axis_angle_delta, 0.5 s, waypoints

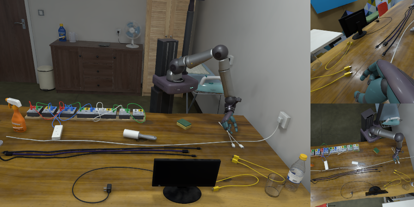R 581 133 859, 76 5 -65, -2 -99 -10, 17, tips 15 25 124, 16 69 125, 6 44 75, -10 40 66, -21 39 60. Base. Camera 1432 -1001 1647, -77 47 -43, 49 87 7

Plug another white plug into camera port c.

position: -1.9 6.7 -5.9; rotation: -0.43 0.47 -0.77 12.5; gripper: 1.7; thumb: 0.0 0.0 0.0; index: 0.0 0.0 0.0; middle: 0.0 0.0 0.0; ring: 0.0 0.0 0.0; little: 0.0 0.0 0.0
base: 0.0 0.0 0.0
